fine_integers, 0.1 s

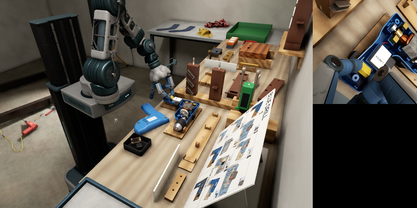R 353 226 66, 49 7 -87, 14 -99 0, 19, tips 0 -19 159, -24 0 99, 0 19 158, -124 0 138. Base. Camera 884 -538 624, -53 65 -55, 79 61 -3
35330,22590,6645,-29942,-2024,-7947,1929,0,-1906,15867,-2380,0,9894,0,1923,15782,-12406,0,13810,0,0,0

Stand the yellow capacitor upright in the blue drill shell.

35263,22672,6736,-29937,-2024,-7945,1594,0,-1855,15795,-2396,0,9939,0,1726,15716,-12413,0,13824,-14,0,3
